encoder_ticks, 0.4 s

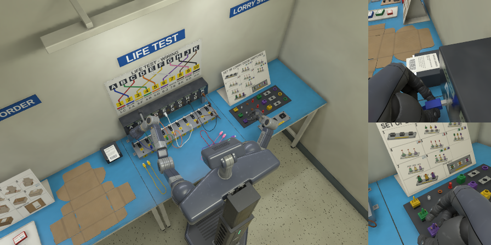R joints 79 23 -15 103 45 -87 15, 395 -511 175, 50 41 -76, 64 -77 0, 12, tips 15 28 124, 15 66 125, 7 43 74, -10 40 66, -21 39 60. L joints -7 67 -13 33 -32 -87 119, 734 233 175, 50 5 -87, 12 -99 1, 1, tips 15 -35 124, 16 -57 126, 7 -45 63, -10 -43 56, -22 -42 51. Torso joints 599. Base. Camera -351 401 1855, 48 -25 -84, -53 -85 -5
2946,2314,1882,3215,2564,1060,2215,12,15,28,124,15,66,125,7,43,74,-10,40,66,-21,39,60,1972,2807,1901,2425,1682,1057,3398,1,15,-35,124,16,-57,126,7,-45,63,-10,-43,56,-22,-42,51,599,0,0,2048

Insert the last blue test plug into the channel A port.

2945,2314,1881,3215,2563,1061,2215,11,14,29,124,15,66,125,6,43,74,-10,40,66,-21,39,60,1961,2844,1902,2354,1679,1070,3429,0,17,-54,118,19,-39,118,7,-45,63,-10,-43,56,-21,-42,51,599,0,0,2048
